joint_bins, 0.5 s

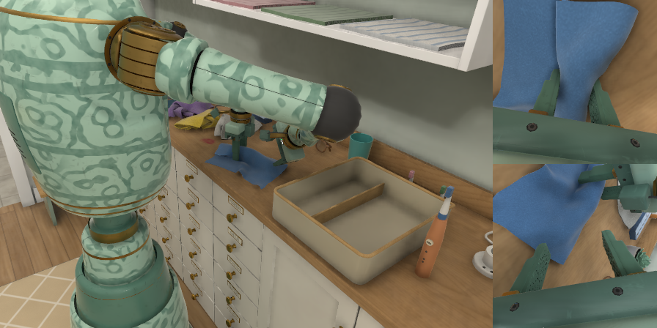R joints 80 49 -109 101 -69 27 -154, 454 -106 87, 13 73 -67, 11 66 74, 65. L joints 81 14 -111 85 101 -77 33, 436 44 14, -2 -1 -100, 90 43 -2, 33. Torso joints 386. Base. Camera -200 -851 600, 52 70 -49, 81 -58 3

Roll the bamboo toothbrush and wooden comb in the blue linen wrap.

128 128 128 128 128 128 128 151 130 125 125 127 128 132 190 67 128 128 128 128
